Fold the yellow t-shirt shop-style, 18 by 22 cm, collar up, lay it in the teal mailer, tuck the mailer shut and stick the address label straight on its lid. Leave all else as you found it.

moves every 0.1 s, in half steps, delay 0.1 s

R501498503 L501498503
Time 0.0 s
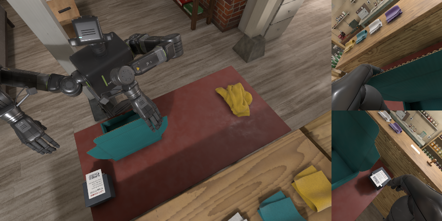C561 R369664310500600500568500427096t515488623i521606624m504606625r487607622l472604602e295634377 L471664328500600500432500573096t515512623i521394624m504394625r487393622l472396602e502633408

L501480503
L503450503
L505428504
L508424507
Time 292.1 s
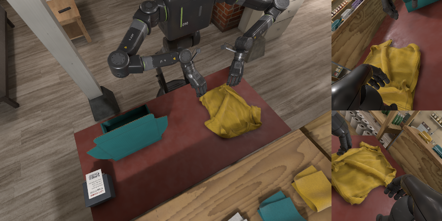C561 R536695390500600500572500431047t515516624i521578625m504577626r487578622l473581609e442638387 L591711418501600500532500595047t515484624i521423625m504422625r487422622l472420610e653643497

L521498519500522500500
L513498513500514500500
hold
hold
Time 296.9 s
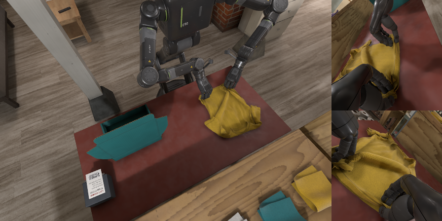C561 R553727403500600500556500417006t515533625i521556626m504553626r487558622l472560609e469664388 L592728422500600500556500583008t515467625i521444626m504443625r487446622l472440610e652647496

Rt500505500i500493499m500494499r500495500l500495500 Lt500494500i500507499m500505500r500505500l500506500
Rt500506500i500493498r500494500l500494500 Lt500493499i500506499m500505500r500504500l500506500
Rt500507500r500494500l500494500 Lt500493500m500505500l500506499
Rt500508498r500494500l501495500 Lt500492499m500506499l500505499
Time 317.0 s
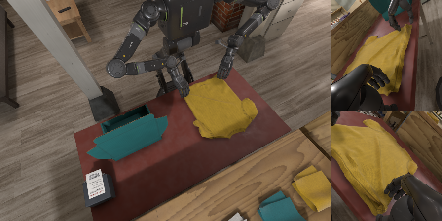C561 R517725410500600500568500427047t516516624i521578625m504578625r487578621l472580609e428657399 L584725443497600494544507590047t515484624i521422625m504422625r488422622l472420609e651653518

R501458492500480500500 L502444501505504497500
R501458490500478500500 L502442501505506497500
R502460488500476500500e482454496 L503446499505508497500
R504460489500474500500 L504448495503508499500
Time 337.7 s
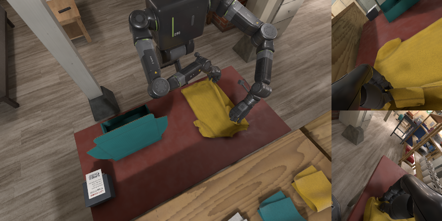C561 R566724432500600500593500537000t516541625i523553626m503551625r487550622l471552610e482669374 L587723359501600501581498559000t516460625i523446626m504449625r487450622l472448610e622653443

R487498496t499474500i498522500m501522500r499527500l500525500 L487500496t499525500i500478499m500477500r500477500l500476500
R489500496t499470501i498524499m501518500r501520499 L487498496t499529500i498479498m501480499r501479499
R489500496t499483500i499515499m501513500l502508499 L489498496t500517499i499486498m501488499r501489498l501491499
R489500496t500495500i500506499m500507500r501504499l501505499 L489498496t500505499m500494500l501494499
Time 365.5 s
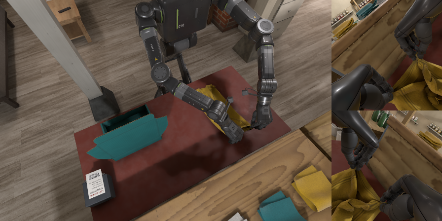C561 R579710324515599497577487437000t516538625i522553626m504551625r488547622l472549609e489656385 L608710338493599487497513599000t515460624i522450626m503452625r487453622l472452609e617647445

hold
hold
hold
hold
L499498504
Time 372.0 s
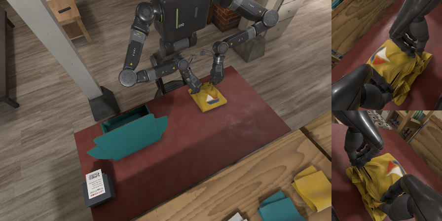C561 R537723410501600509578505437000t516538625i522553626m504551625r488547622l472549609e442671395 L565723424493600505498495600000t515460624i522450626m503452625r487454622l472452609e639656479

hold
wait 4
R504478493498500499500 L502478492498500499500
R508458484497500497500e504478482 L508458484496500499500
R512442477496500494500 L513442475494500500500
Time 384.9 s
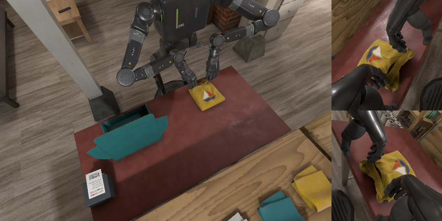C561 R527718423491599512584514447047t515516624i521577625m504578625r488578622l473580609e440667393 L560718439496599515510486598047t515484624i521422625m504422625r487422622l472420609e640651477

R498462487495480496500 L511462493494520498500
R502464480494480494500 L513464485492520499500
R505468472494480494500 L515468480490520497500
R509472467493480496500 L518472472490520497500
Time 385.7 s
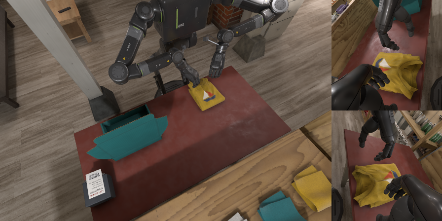C561 R529707413494600503595507470047t515516624i521577625m504578625r488578622l473580609e435656389 L566707430502600506535494594047t515484624i521422625m504422625r487422622l472420609e644640482

L505498491498504499500
L501498498
hold
hold
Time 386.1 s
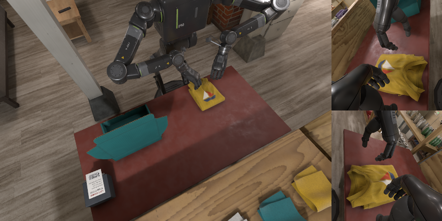C561 R530707410495600502596505472047t515516624i521577625m504578625r488578622l473580609e434655389 L567707428502600505537495593047t515484624i521422625m504422625r487422622l472420609e645639482

R503512503500494500500t500495500i500506500m500506500r500506500l500504500 L496512499t500505500i500495500m500494500r500494500l500496500e498504493
R505526504500490500500e503504499 L495524496500502500500e496510488
R507534504500488500500e504506499 L492534493500504500500l500496500
R508534502500488500500l500503500 L492534491500504500500i500498500l500497500
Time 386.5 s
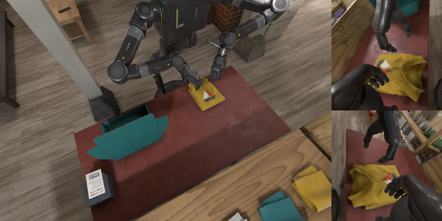C561 R531711410495600501597505477056t515511624i521583625m504583625r488584622l473584609e435656389 L566711427502600505538494592056t515489624i521418625m504417625r487416622l472416609e644641480

R507534504500488500500t500499500 L492534493500504500500
R507534504500488500500 L494534494
R505534504 L495534496
R504536501 L494536498
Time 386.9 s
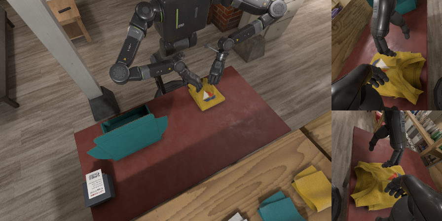C561 R532718411495600501599505484058t515511624i521583625m504584625r488584622l472586609e436659390 L565718426502600505540494591058t515489624i521417625m504416625r487416622l472414609e642645478

R503538503 L496536499
R503538503 L496538499
R503538503 L496538499
R501534503 L498536499
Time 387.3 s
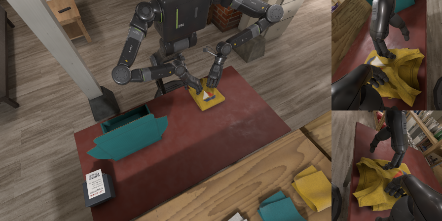C561 R533725411495600501599505484058t515511624i521583625m504584625r488584622l472586609e437663391 L564725426502600505540494591058t515489624i521417625m504416625r487416622l472414609e641650478

R501524503 L497524501
L501514503500500500500
hold
Ri501502501m501502501 Li501497501
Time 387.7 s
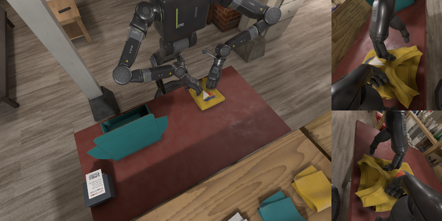C561 R533727411496600500599503484056t515511624i521582625m504582624r488584622l472586609e437664392 L563727425502600503540497591056t515489624i520419625m504418624r487416622l472414609e640652479

Lm500497501
Ri501503501m501502502 Li501496501
R496510501501500498500 L501512503500500500500
R496510501499498489500m500503502 L503512505492500504500m501497501
R494510500499498483500i501504500 L504510506485500508500i501495500
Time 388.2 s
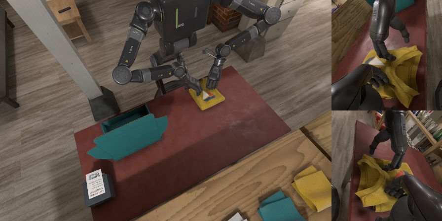C561 R533727411499600500599501484056t515511624i521582626m504582625r488584622l472586609e434664393 L563727425501600501540499592056t515489624i521419625m504418625r487416622l472414609e641653481

R496508501499500479500 L504508506480500508500m501496501
R496506501497500482500 L503508503483500507500m500497501
R497504501499500491500
Rm500503500 Li500498501
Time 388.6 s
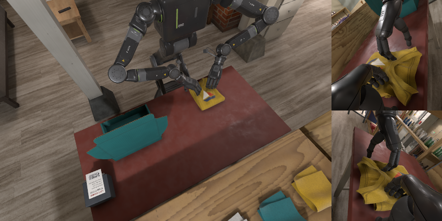C561 R533727411512599498598488485058t515511624i522584626m504583626r488584622l472586609e428665397 L564728426495599489540512591059t515489624i521415625m504415626r487416622l472414609e642657489

Ri500501500
Li500499501
Ri499500500 Lm500500501
Rm501501500 Li500500499
Ri500499500m501500500 Lm499500500
Li500500499
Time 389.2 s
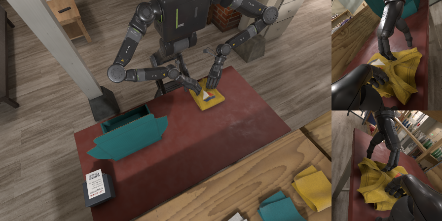C561 R533728412512599498598487485059t515510624i521584625m505585625r488584622l472586609e428665397 L564728426495599488540513591059t515490624i521415625m504416626r487416622l472414609e642657489

Lm499500499
Ri500499500 Li500501500
Rt500502500i500498500m500498500r500498500l500497500 Lt500497500i500502500m500502500r500502500l500502500
R501502498500500500500t500505500i500495500m499495500r500495500l500495500 L500502500500500500500t500495500i500506500m500505500r500505500l500505500
R503502499501500498500l500495500 L501502498t500495500
Rt500505500i500495500m500495500r500495500l500495500 L501502498499500502500t500495500i500506500m500505500r500505500l500504500
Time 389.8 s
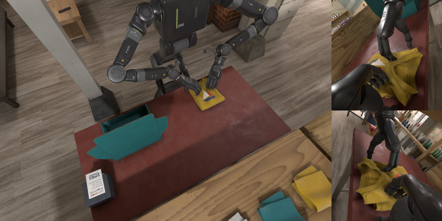C561 R533728411513599498598487485052t515514624i521581625m504581625r488580622l473581609e428665397 L564728425495599488540513591052t515486624i521419625m504419625r487420622l472418609e642657489

R501502498501502498500t500504500i500495500m500495500r500495500l500495500 L501502498499500502500t500496500i500505500m500505500r500505500l500504500
R501502498501502498500t500504500i500495500m500495500r500495500l500495500 L500504500497500501500i500505500m500505500r500505500l500504500
R501502498499500497500t500504500i500495500m500495500r500495500l500495500 Lt500497500i500505500m500505500r500505500l500504500e500500500
R501502498499500497500t500504500i500495500m500495500r500495500l500495500 L502502501498500499500t500497500i500505500m500505500r500505500l500504500
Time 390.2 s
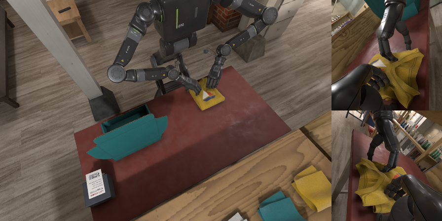C561 R534728411515599498598485485044t515518624i521577626m504577625r488576622l472576609e428666398 L563728425494599486540516590045t515482624i521422625m504423625r487425622l472422609e642658490

Rt500504500i500495500m500495500r500495500l500495500 L503502499t500496500m500505500r500505500l500505500
R500502500501502498500t500504500i500495500m500495500r500495500l500495500 L501504498497500501500i500504500m500505500r500505500l500505500
R500502500t500504500i500494500m500495500r500495500l500495500 Lt500496500i500504500m500505500r500505500l500505500
R502502501501500498500t500504500i500494500m500495500r500495500l500495500 L500504500497500501500i500504500m500505500r500505500l500505500
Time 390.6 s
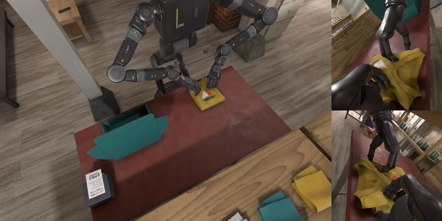C561 R534727411518598497597482485034t515523624i521572626m504572625r488569622l472569609e427666399 L563728424493598484540518590036t515478624i521426625m504428625r487431622l472429609e642658491

R501502498501500498500t500504500i500494500m500495500r500495500l500495500 Lt500496500i500504500m500505500r500506500l500505500
R501504498501500498500t500504500i500493500m500495500r500494500l500495500 L503504499497498501500t500496500i500504500m500506500r500506500l501505500
R500504500499500497500t500505500i500493500m500495500r500494500l500495500 L503504499t500496500i500504500m500506500r500506500l501506500
R500504500t500505500i500492500m500494500r500494500l500495500 Lt500496500i500505500m500506499r500506500l500506500
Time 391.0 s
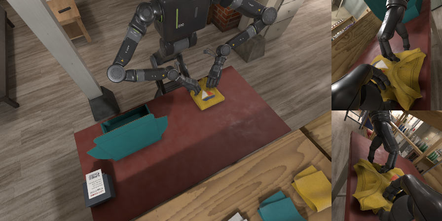C561 R535727411520598497597480485025t515527625i521567626m504567626r488563622l472563609e427667399 L563728424492598481540520589028t515474624i521429625m504432626r487438622l473435609e642659492

R500504500501502498500t500505500i500492499m500494500r500494500l500495500 L502504501500500500500t500496500i500505500m500506499r500506500l500505500
Rt500505500i500491499m500494500r500494499l500495500 Lt500496500i500505500m500506499r500506500l500505500
Rt500505500i500491499m500494500r500494499l500495500 L502504501500500500500t500496500i500506500m500506500r500506500l500506500
R496504499499500502500t500506499i500492499m500494499r500494499l500495500 Lt500495500i500506500r500506499l500506500
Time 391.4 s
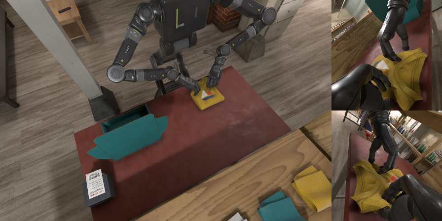C561 R535727411521598497596478485014t515532625i521560626m504562626r487557622l472557609e427667400 L563727423492598480540521589020t515470624i521433626m504437626r487445622l472442609e641659492

Rt500506500i500491499m500494499r500495500l501495500 Lt500495500i500507500m500506500r500506499l500506500
R496506499t500506500i500497499m500494500r500495500l501494500 Lt500495500i500508499m500507499r500506499l500506500
Rt500506500m500494500r500495500 Lt500494500i500509499m501507499l500506500
Rt500508499m500494499r500494500 Lt500494500i500504499m501507499
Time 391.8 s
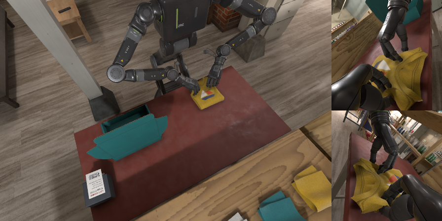C561 R535727411522598496596478486008t514535626i521558627m504558627r487552622l473550609e427667400 L563727423491598480540522589012t515466625i521438626m504441626r487451622l472449610e641659492

Rt501510499m500498499 Lt500493499m500502499
Rt501510497i500494498m500496498r501498499l500501500 Lt500492499
Rt503522491i499487495m501492496 Lt500492499
Rt505534483i498480492m501488495r501498499 Lt500492499
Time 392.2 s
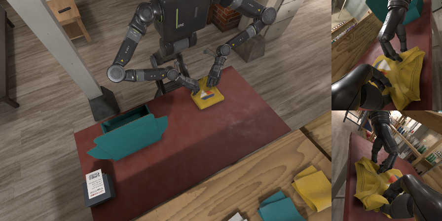C561 R535727411522598496597478486004t514538625i521558626m504557626r487550622l473550609e427667400 L563727423491598480540522589008t515462625i522437626m503441626r487452621l472451610e641659492

Rt506537480i498478490m501487494r500498499
R498502499 L503502503t502485494i499510497m501506498r501495500l500494500
R499490497502502507500i500479491r501493497 L504492501505500497500t504473487i499517494m501510496
R501476496503500509500r501493497 L503478499509500497500t505464480i499522491m501512494
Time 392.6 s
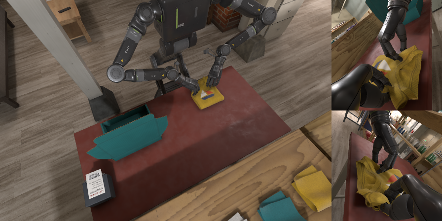C561 R535727411520598496597479485002t515539625i523556626m504556626r487551623l473551609e427667399 L563727424492598481540521589003t515457624i521438626m504440626r488448621l472447609e642659492

R504464495503500511500t505536481 L502466494512500496500t505467482r500499500
R504458493503500511500e518470470 L503456490512498496500i498520492
R505454491503500511500e521468469 L503454490510500495500
R506452489503500511500e520466471 L506452489510500495500
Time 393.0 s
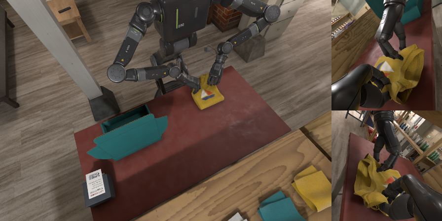C561 R536720410513599498598487485001t516539625i526555626m504556626r487548622l473551609e430662394 L564720422495599488540513591001t515457624i522439625m504441626r488447622l472445610e643652486

R508454488501500509500e521470475 L506454487510500495500
R509456486501500509500 L508456484508500496500m501512495
R509462484501500509500 L506462483508500496500e502458473
R507468485499500508500 L505468485507500498500e499462477
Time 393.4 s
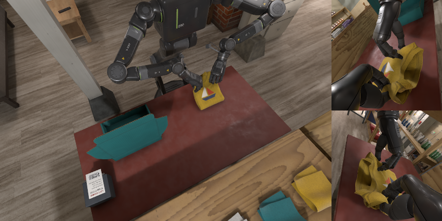C561 R537712407507600499599493485001t516539625i526555626m504556626r487548622l473551609e434656390 L565712420497600493541507591001t515457624i522440625m504441626r488447622l472445610e644644481

R505480491 L502480492
hold
hold
hold
hold
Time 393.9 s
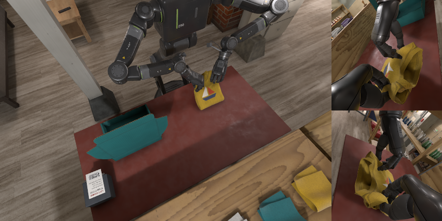C561 R538709406505600499599495485001t516539625i526555626m504556626r487548622l473551609e436655388 L565709419498600495541505591001t515457624i522440625m504441626r488447622l472445610e643641480

R506482489501502503500 L506484487503498499500
R512466477503504505500 L512466477505496497500
R518454466502506507500 L517452468506494496500
R518452466501504509500 L517452468508494496500
R518448464501504509500 L516450465508494496500
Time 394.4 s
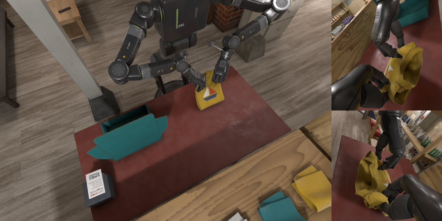C561 R539705402503600500598498483001t516539625i526555626m504556626r487548622l473551609e438652386 L567705415499600498538502592001t515457624i522440625m504441626r488447622l472445610e643636477

R519444462501506509500 L519444462508492496500
R520442458501506509500 L519440460508492496500e490446478
R523440457501504509500 L522440459509492497500e490446480
R523440455501504509500l500499500 L523438457509492497500e488448479
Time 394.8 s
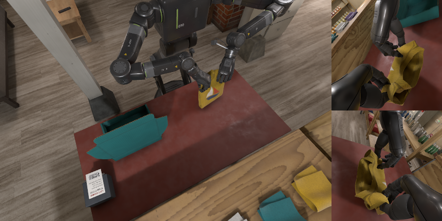C561 R543693394496600501598504479001t516539625i526555626m504556626r488545620l473551609e445643382 L571693407501600504534496594001t515457624i522440625m504441626r488447622l472445610e642625473

R523438457501504509500r500501500 L522438459509490497500
R518438466501506509500 L517436468507492498500
R512434477500506506500 L513436479505492497500
R506436489500504506500r500499500 L506436487505494497500
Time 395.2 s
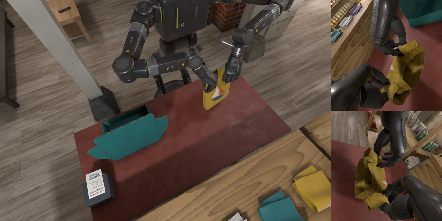C561 R547682386490600503597510476001t516539625i526554626m504556626r488545620l473550609e451636379 L575682400502600510528490595001t515457624i522440625m504441626r488447622l472445610e640617470

R502438494501504504500 L504438495505494497500e492462498
R501440496501504504500 L501440496505496497500e490462497
R501444498501504504500t504537481e512466496 L501444498503496497500e492466499
R500460500r500501501 L500462500503498499500
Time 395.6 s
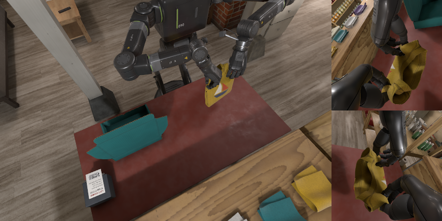C561 R548671384488599503596513474001t516539625i526554626m504556626r488544620l473550609e454630378 L576670398503599513525487596001t515457624i522440625m504441626r488447622l472445610e638610469

L501482503
R499496502
Rr500501500 L499498502
hold
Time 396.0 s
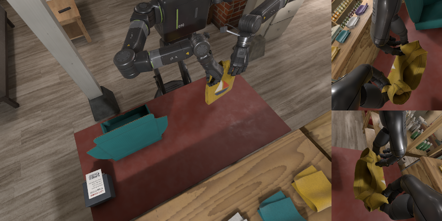C561 R548667384487599504595514473001t516539625i526554626m504556626r488545621l473550609e454629378 L576667398504599514524486596001t515457624i522440625m504441626r488447622l472445610e638609470

hold
Rr500499499
Rr500498499 L499498502
B500499498
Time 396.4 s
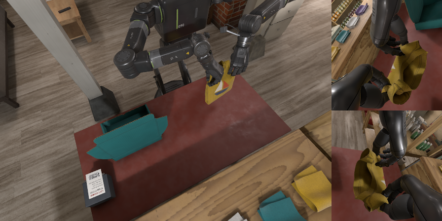C561 R548667384487599504595514473001t516539625i526554626m504556626r488545620l473550609e454629378 L576667398504599513524486596001t515457624i522440625m504441626r488447622l472445610e638609469

B501497491
Rr500501500 B502493481
Rr500501501 B503489469
B504484459
